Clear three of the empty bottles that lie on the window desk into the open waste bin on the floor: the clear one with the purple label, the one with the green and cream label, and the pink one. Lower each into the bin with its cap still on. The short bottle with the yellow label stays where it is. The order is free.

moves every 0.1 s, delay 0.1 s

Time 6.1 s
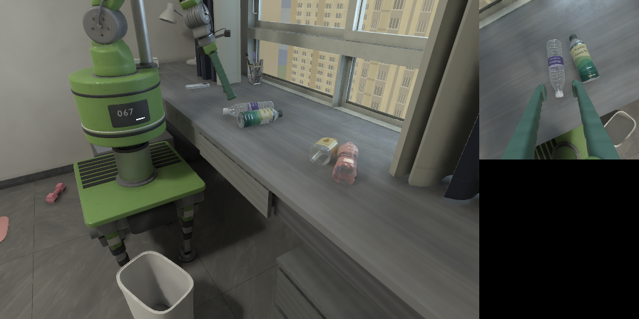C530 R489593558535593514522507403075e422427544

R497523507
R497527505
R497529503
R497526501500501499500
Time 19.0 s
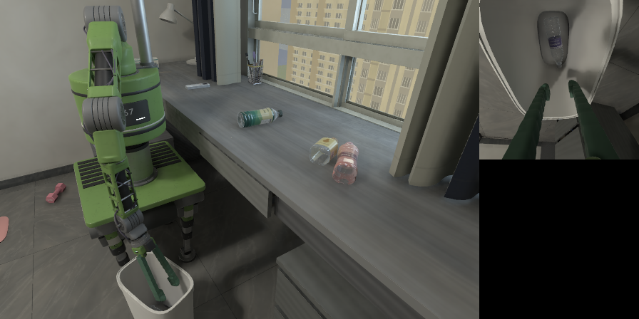C530 R429749430536590477550502587054e397578456

R503486493501503498500
R506478488501504497500
R509471487501505496500
R514463484502507494500
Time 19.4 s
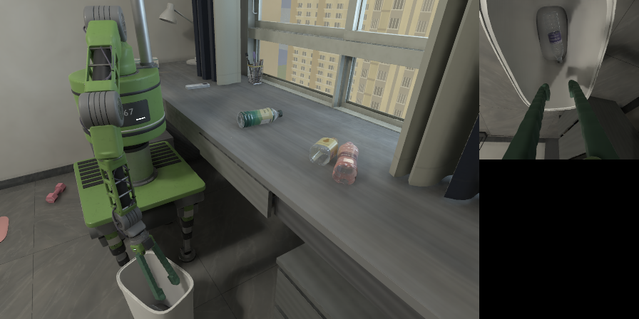C530 R431742426538589476554499584054e398573452

R517457484502508493500
R519454485502507492500
R521454487502507492500
R523454489502508492500
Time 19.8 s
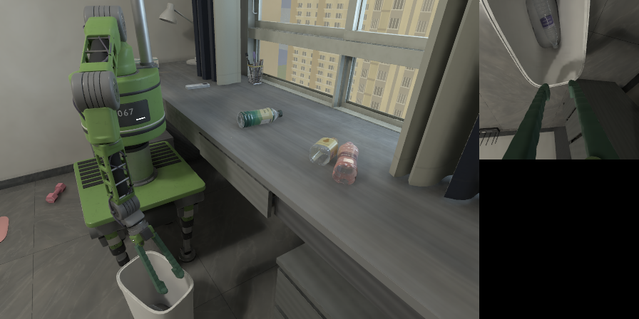C530 R438722420544585473564492577054e400557446

R524454491502508491500
R524454492503507491500
R525455493503507491500
R526455494502507492500
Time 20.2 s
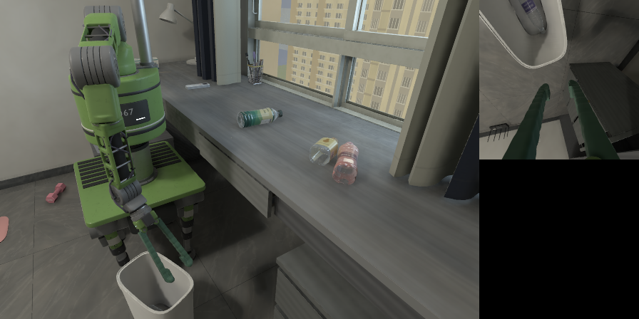C530 R449702415551581469571481568054e406541442

R526455495502507492500
R527455496503507492500
R527456496503507492500
R527456497503507492500
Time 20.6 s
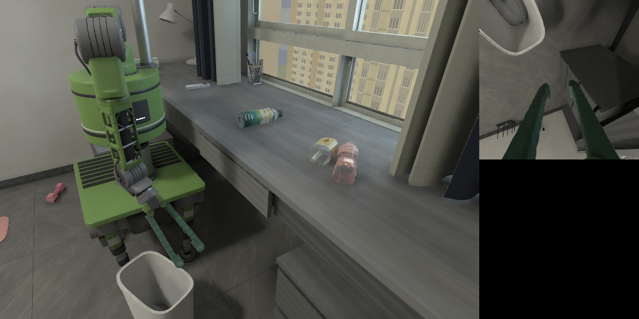C530 R460682413555576466576471558054e413524443

R528456497503507493500
R529456498503507494500
R529456499503507494500
R528457499503507494500
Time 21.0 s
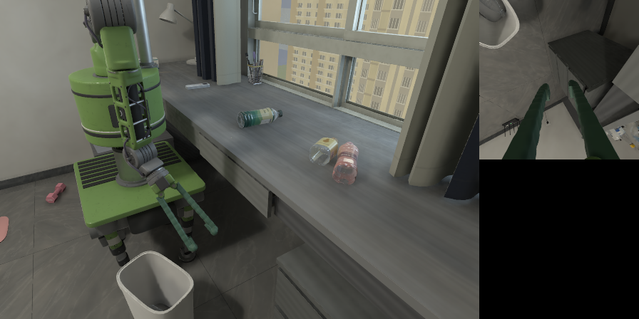C530 R473662412558572463579461548054e421508447

R529457499504506494532
R530458500504506495500
R530458502504507495500
R532459502504508495500
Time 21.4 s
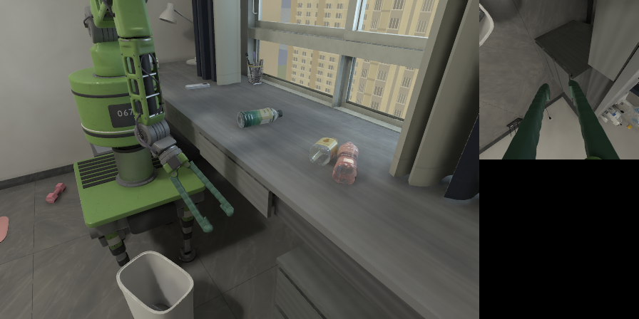C530 R485643412560570460580453537054e428492455

R532460502505507496500
R533461503505507497500
R535462504505507498500
R537464505505507498500
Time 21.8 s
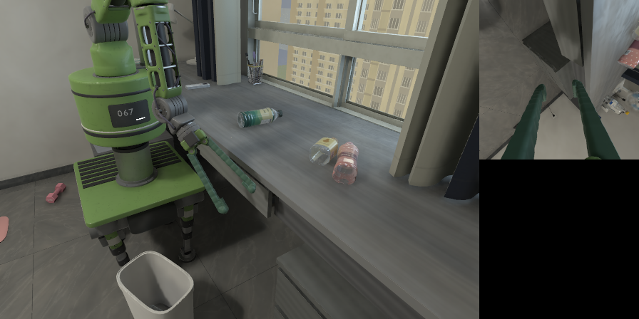C530 R500625413559569458581446524080e435476467

R538465506506507498500
R539468508506506499500
R541469509506506500500
R542472511507507500500
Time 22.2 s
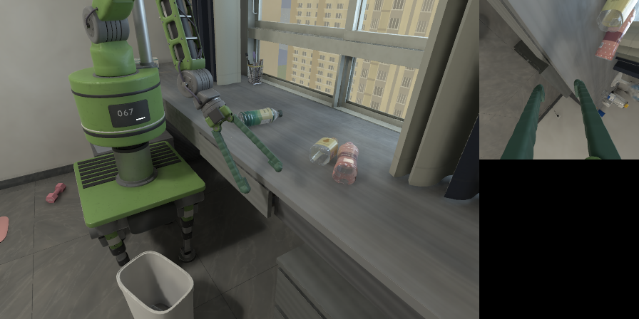C530 R517610416556572459581443510086e439465479

R543474512509507501500
R544477513509506502500
R544479513509506503500
R545481514510506504500
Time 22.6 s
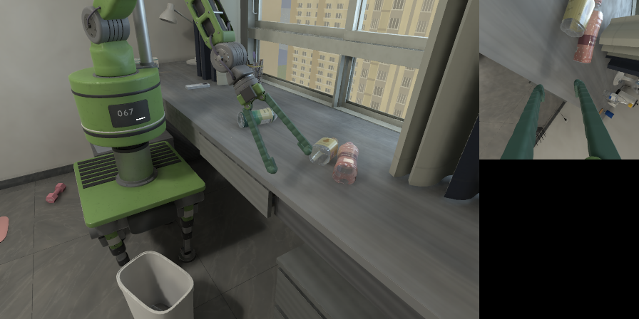C530 R537599421550578463583444494086e444461489

R545484516511506504500
R543488517512506504500
R540489514512506504500
R533493512511504504500
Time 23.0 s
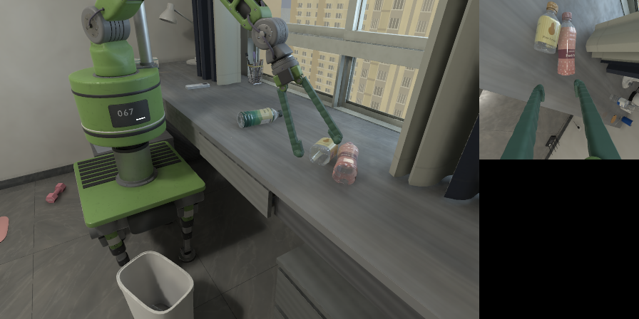C530 R556592428541587473585453476086e452467493

R526496511509503503500
R519499509507502502500
R514502507506501501500
R511505504504501500500
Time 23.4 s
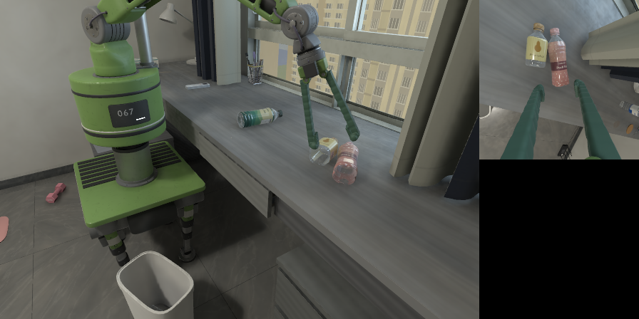C530 R567591432535592483586462467086e460479493

R508507501502501499500
R504504501501500499500
hold
hold
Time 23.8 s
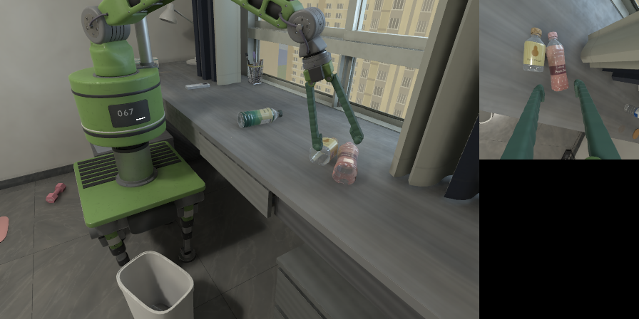C530 R569593433535593486586463465086e462486491

hold
R503507499
R506514499
R508521499500500501500
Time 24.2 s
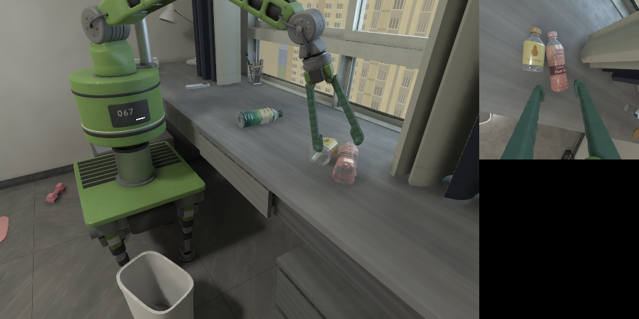C530 R570595433535593486586462465086e462487491

R509524498
R510527497
R511528497
R509524497
